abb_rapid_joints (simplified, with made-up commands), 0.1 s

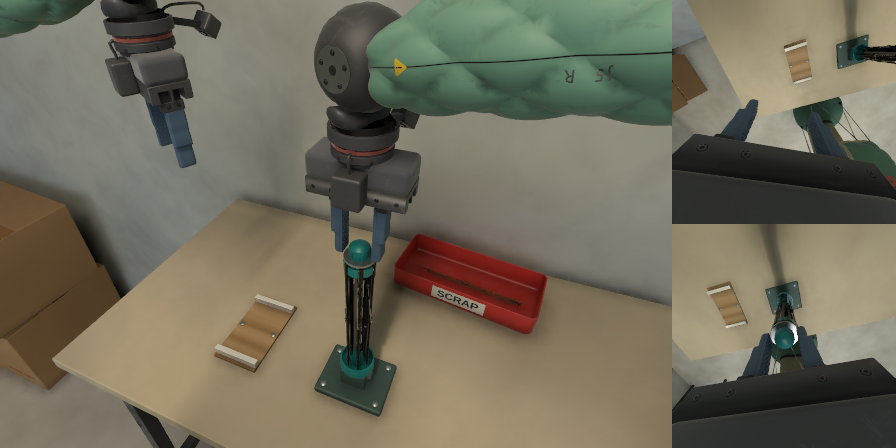R joints 125 23 -106 113 -61 78 72, 601 61 1025, 0 0 -100, 17 -98 0, 35. L joints 130 65 -103 123 117 -101 40, 561 323 1101, 0 0 -100, -32 -95 0, 70. Torso joints 486. Camera 295 -122 1322, 65 46 -60, 57 -82 -2
T_ROB_R: MoveAbsJ [125.0,23.3,-105.8,112.8,-60.5,77.8,71.8], v10, fine, tool0;
T_ROB_R: g_MoveTo 35.3;
T_ROB_L: MoveAbsJ [130.2,65.3,-102.5,122.8,116.9,-101.0,39.6], v10, fine, tool0;
T_ROB_L: g_MoveTo 70.1;
Set_torso [485.9];

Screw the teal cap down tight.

T_ROB_R: MoveAbsJ [121.4,24.0,-102.0,112.7,-63.0,80.9,47.0], v200, fine, tool0;
T_ROB_L: MoveAbsJ [130.2,65.4,-102.6,122.9,116.9,-101.0,39.6], v10, fine, tool0;
Set_torso [487.0];
